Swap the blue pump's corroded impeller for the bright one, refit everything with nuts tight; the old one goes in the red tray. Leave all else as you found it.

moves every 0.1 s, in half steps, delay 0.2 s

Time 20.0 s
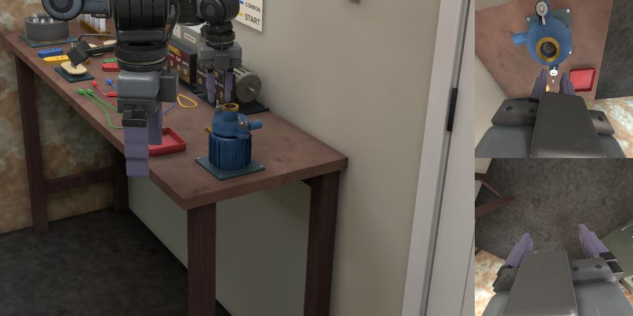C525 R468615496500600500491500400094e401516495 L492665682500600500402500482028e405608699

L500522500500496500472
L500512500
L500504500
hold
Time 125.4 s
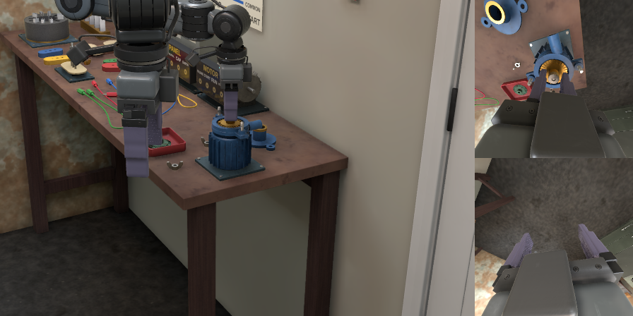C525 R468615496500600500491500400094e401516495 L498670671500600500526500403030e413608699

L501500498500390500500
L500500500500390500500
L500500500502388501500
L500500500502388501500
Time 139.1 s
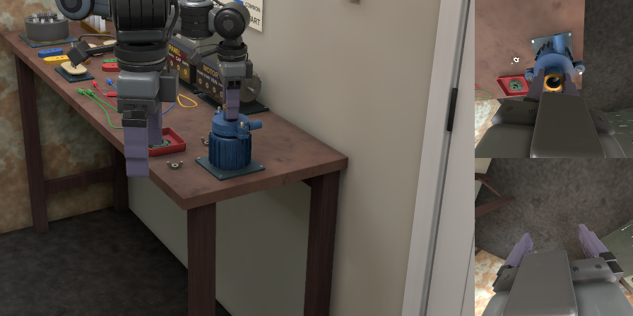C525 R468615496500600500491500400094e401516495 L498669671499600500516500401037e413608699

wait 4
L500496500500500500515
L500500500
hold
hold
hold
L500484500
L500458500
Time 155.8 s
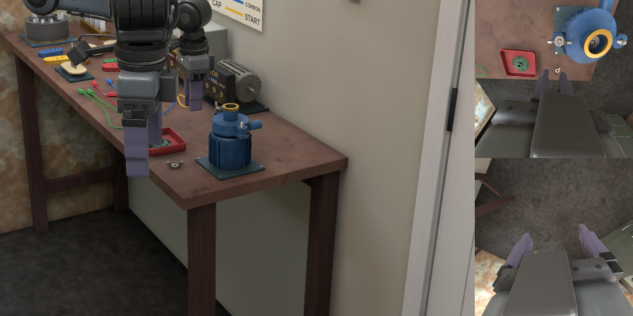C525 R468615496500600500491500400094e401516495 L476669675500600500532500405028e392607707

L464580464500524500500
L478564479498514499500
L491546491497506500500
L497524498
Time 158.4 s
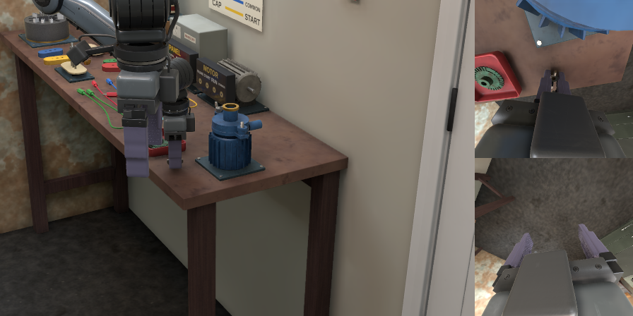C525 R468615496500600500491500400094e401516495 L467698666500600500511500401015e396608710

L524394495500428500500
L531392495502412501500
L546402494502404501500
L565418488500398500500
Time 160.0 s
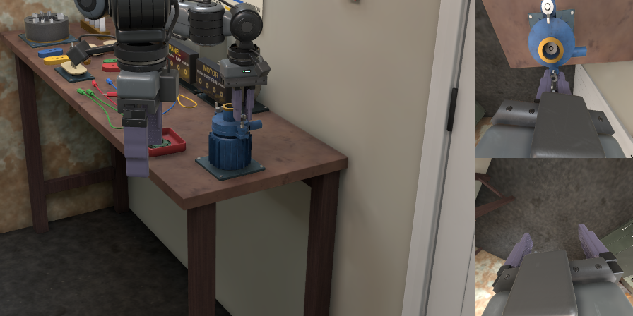C525 R468615496500600500491500400094e401516495 L505667659500600500597500526015e424606693

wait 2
L500504500
L500510503
L499510502
L500508500
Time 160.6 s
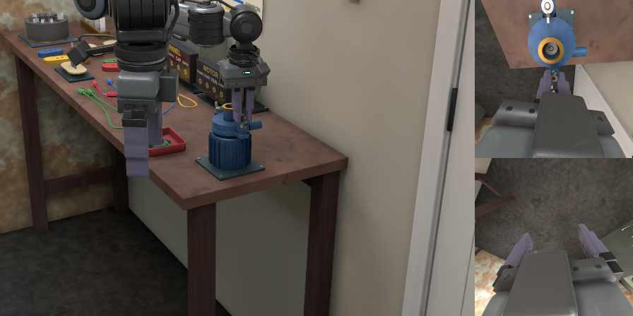C525 R468615496500600500491500400094e401516495 L505668659500600500597500525015e424606692

L501510498
L500510500
hold
hold
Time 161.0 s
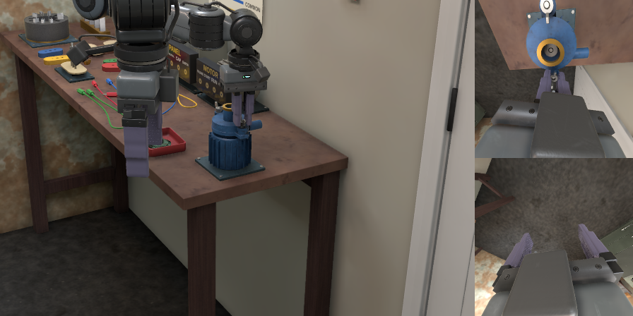C525 R468615496500600500491500400094e401516495 L505670659500600500597500525015e424606691

L500502500500548500500
L500502500500596500500
L500502500500612500500
L500502500500614500500
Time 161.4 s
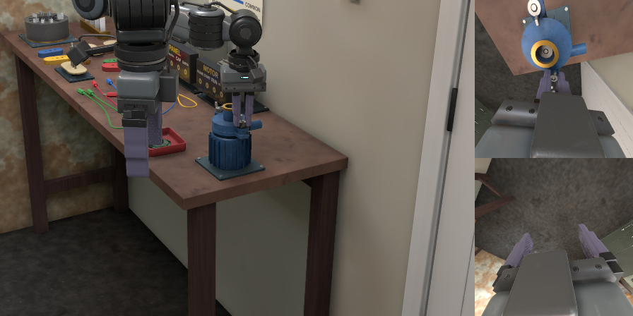C525 R468616496500600500491500400094e401516495 L505670659500600500600500500015e423606692

L500502500500616500500
L500502500500608500513
L500502500500566500500
L500502500500522500500
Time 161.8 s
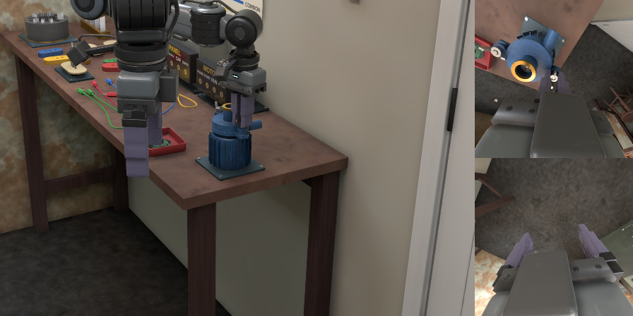C525 R468616496500600500491500400094e401516495 L505670659500600500558500419015e422607695

hold
hold
hold
L500496500
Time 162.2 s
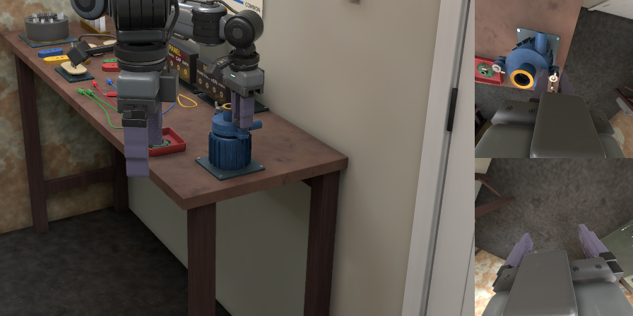C525 R468615496500600500491500400094e401516495 L505670659500600500550500413028e422607695

L500480500
L502464497
L510472483
L517490470500500500472
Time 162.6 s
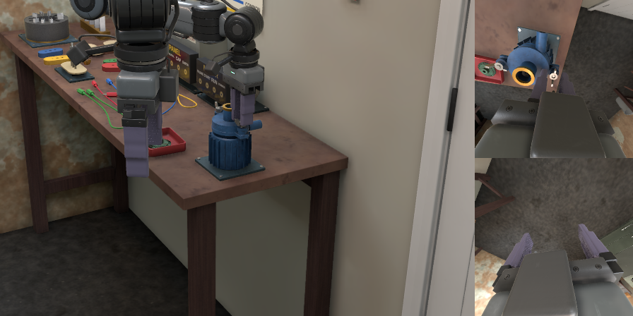C525 R468615496500600500491500400094e401516495 L505667659500600500550500413028e422607695

L512498479
L505500494
hold
hold
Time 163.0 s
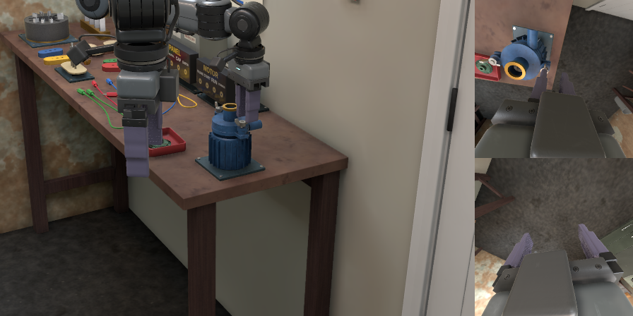C525 R468615496500600500491500400094e401516495 L508664655500600500550500413022e425606693

hold
hold
hold
L498520499
L497534498
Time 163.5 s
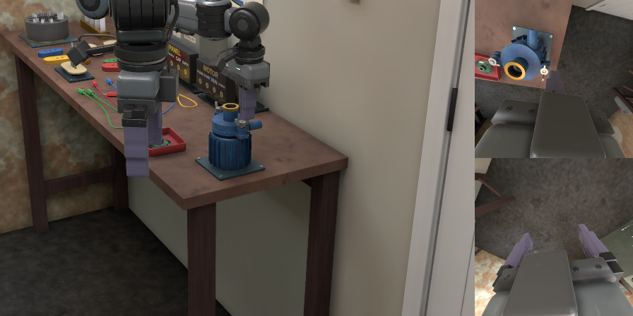C525 R468615496500600500491500400094e401516495 L508664655500600500550500413000e425606693

L486524492
L477508488
L472502494
L474500506
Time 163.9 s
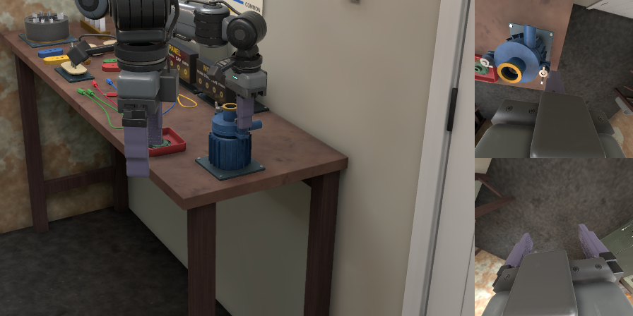C525 R468615496500600500491500400094e401516495 L505669654500600500550500413000e425606693

L475500524
L477500538
L485500541
L501500536
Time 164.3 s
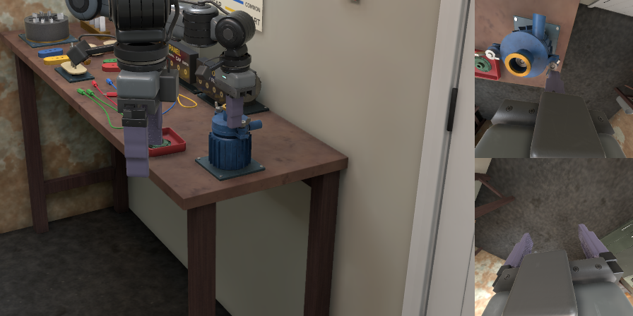C525 R468615496500600500491500400094e401516495 L500669656501600500550500413000e419607695

L532500531
L551500532
L549498521500500500500
L536498499
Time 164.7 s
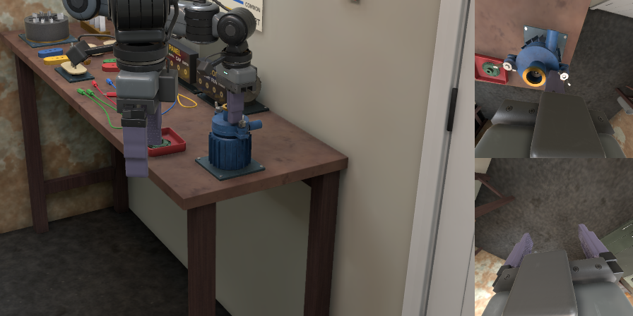C525 R468615496500600500491500400094e401516495 L502670664500600500550500413000e417607697

L524502473
L525500462
L517498460
L497498466
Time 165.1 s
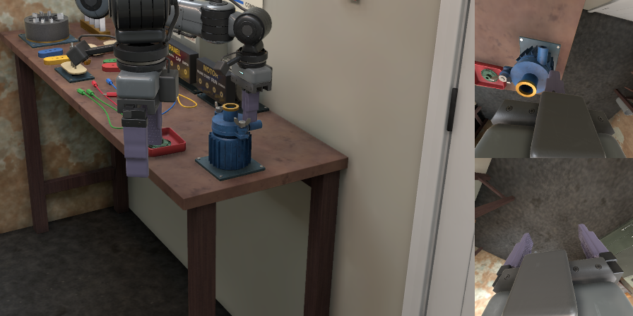C525 R468616496500600500491500400094e401516495 L510670662499600500550500413000e425606694

L468502469
L448502470
L449502478
L466500500
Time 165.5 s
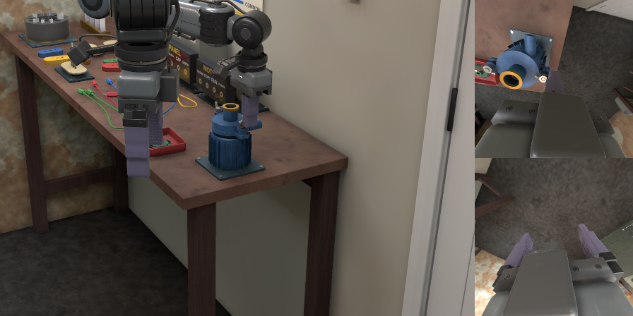C525 R468616496500600500491500400094e401516495 L508669655500600500550500413000e426605692

L476500527
L475500541
L485500541
L504502532
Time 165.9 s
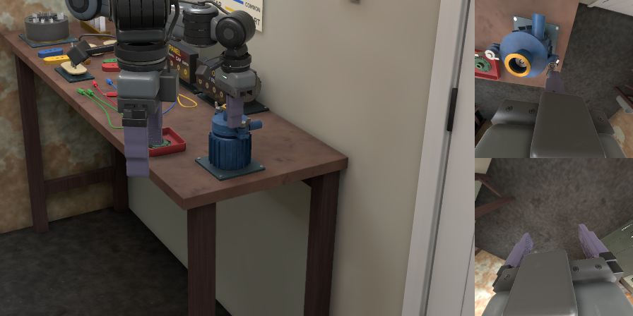C525 R468615496500600500491500400094e401516495 L500669656500600500550499413000e419607695

L532500531
L551500532
L549498521
L536498499
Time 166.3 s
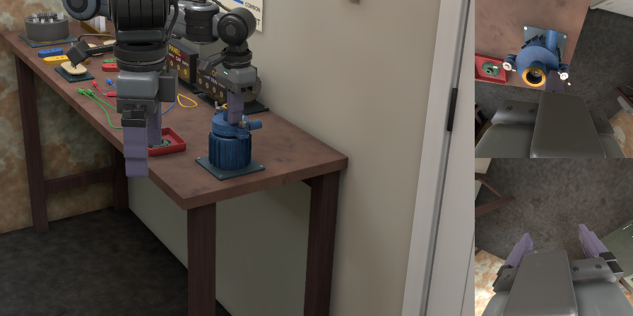C525 R468616496500600500491500400094e401516495 L504670665500600500550500413000e420607696

L526500474
L525500462
L517498460
L496500468
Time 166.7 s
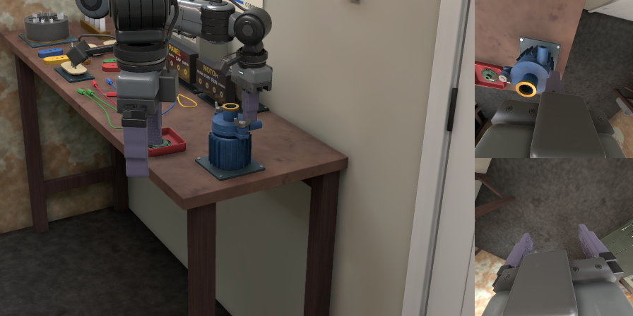C525 R468616496500600500491500400094e401516495 L511669661500600500550500413000e427605693

L468500469
L447500467
L449502478
L466502503
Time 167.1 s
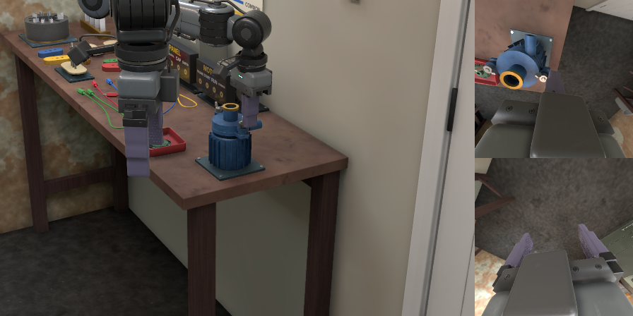C525 R468615496500600500491500400094e401516495 L506669654500600500550500413000e424606693

L476500527
L476500540
L485500541
L503500534
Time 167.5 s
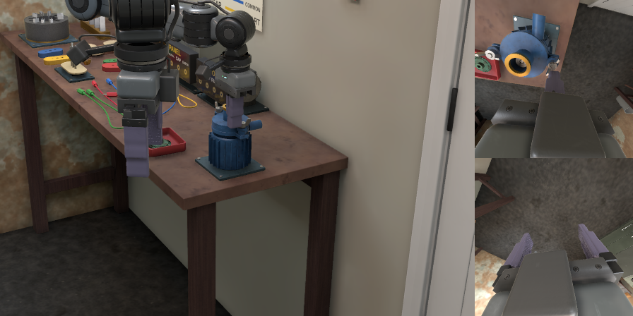C525 R468615496500600500491500400094e401516495 L500669656500600500550499413000e419607695

L532500531
L551500532
L549498521
L536498499
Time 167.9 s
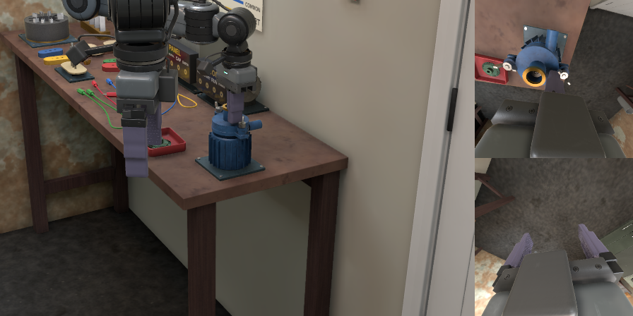C525 R468615496500600500491500400094e401516495 L502670664500600500550500413000e417607697

L526502474
L525500462
L515498462
L501496468
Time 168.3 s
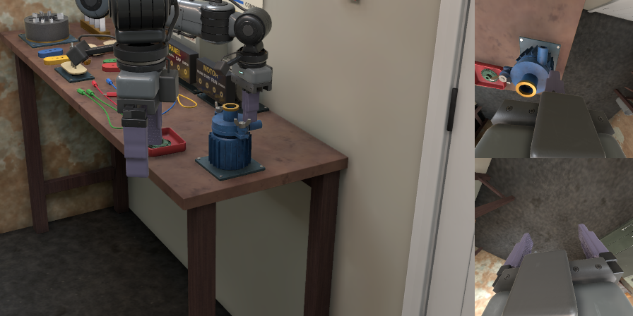C525 R468616496500600500491500400094e401516495 L511669661500600500550500413000e427605693

L495486484
L496476495500492500528
L493480503500454500500
L489492505500414500500
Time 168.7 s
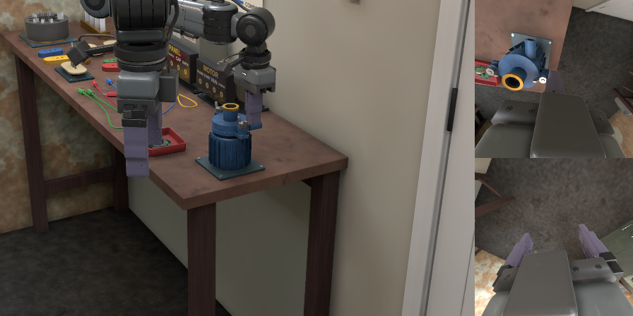C525 R468615496500600500491500400094e401516495 L511667657500600500550500414000e428605692

L486500505500396500500
L486500505500392500500
L486498505500394500500e491502506
L486498505500394500500
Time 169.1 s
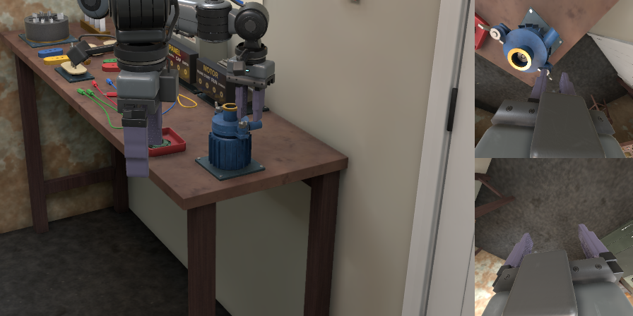C525 R468615496500600500491500400094e401516495 L508665658500600500593500462028e426605692

L487500508502392501500
L489500505502400501500
L493500503500440500500
hold
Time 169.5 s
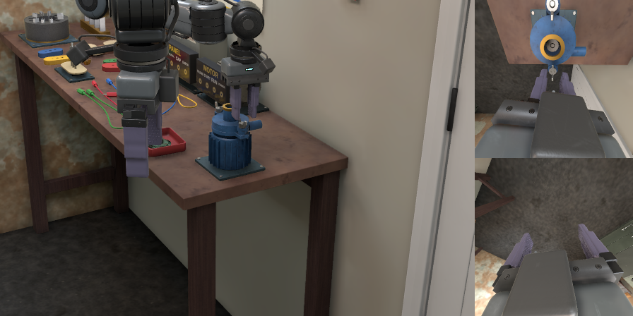C525 R468615496500600500491500400094e401516495 L505665659500600500587500550028e426605693

L499500502500498500500
hold
L500502500500504500500
L500512500500516500500
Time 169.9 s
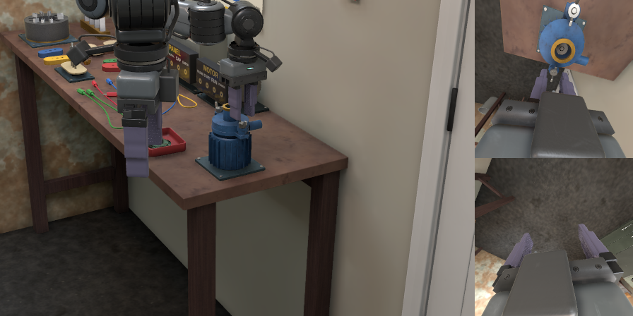C525 R468615496500600500491500400094e401516495 L505665659500600500582500557028e425605692

L500522500500526500500
L500524500500518500500
L498522499500506500472
L500512500
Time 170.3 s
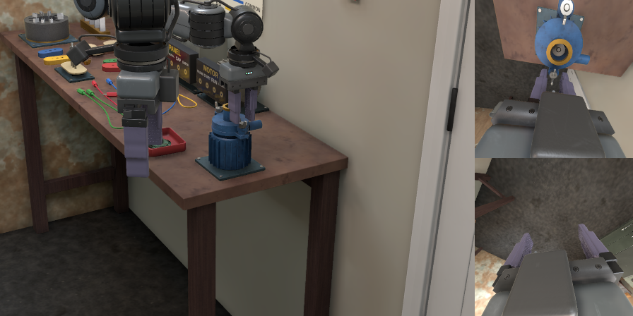C525 R468615496500600500491500400094e401516495 L505668659500600500588500547028e424606691

hold
hold
hold
hold
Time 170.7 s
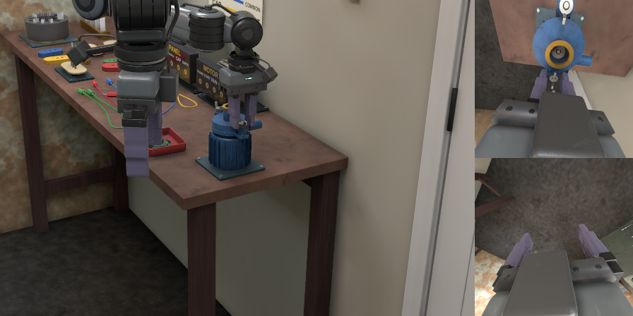C525 R468615496500600500491500400094e401516495 L505671659500600500589500546016e424605690

hold
hold
L500500500500530500500
L500500500500562500500
L500500500500572500500
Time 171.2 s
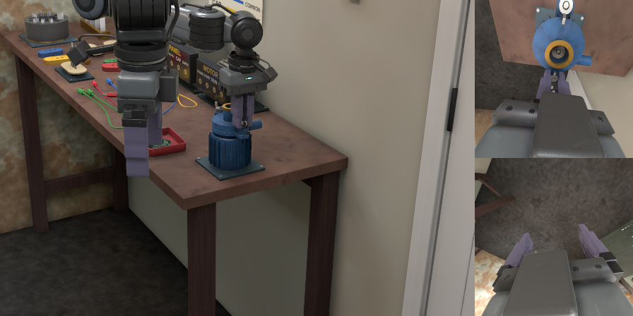C525 R468615496500600500491500400094e401516495 L505671659500600500593500537015e424606690

L500500500500572500500
L500500500500572500500
L500500500500572500500
L500500500500570500500
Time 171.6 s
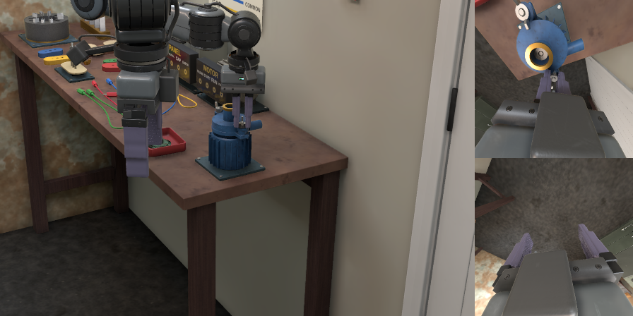C525 R468615496500600500491500400094e401516495 L505671659500600500599500489015e423606692

L500500500500570500500
L500500500500572500500
L500500500500572500500
L500500500500570500500
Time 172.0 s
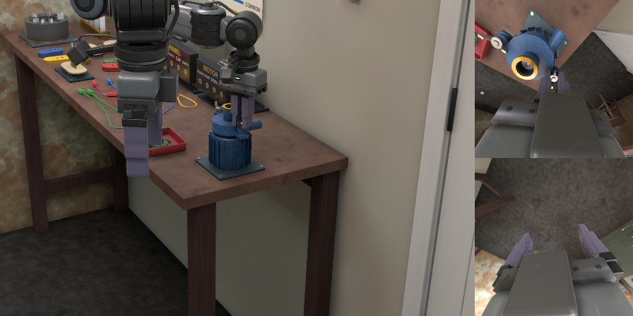C525 R468615496500600500491500400094e401516495 L505671659500600500574500433015e422606694

L500500500500570500500
L500500500500572500500
L500500500500572500500
L500500500500570500500
